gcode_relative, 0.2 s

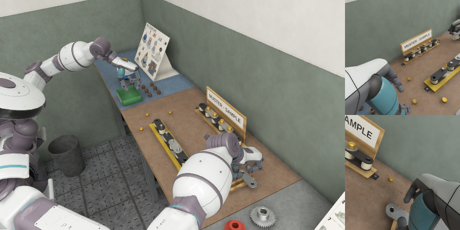R 866 -332 886, 4 0 -100, 100 0 4, 23, tips 24 28 133, 25 89 135, 8 55 93. L 634 330 1024, -6 -25 -97, -97 25 0, 20, tips 21 -30 153, 22 -86 155, 8 -55 92. Base. Camera 391 -887 1693, 28 77 -58, 91 -41 -10

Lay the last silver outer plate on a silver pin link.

T1 G91 G1 X0.1 Y0.0 Z-10.0 A0.1 B-0.2 C0.3 S22.6
T2 G91 G1 X0.0 Y0.0 Z0.0 A0.0 B0.0 C0.0 S19.4
